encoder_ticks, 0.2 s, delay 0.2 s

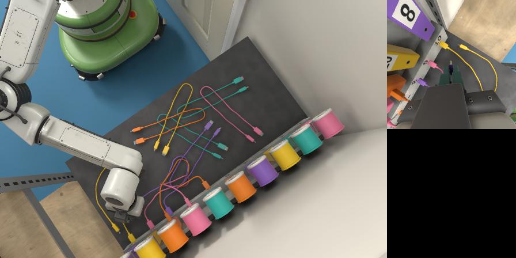R joints 68 78 -104 97 51 -73 87, 895 -294 99, 30 -29 -91, -74 -67 -4, 10. Torso joints 440. Base. Camera 877 -49 1124, -8 6 -100, 58 81 0
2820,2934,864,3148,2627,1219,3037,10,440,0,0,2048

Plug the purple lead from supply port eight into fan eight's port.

2859,2958,857,3144,2662,1326,2812,0,440,0,0,2048
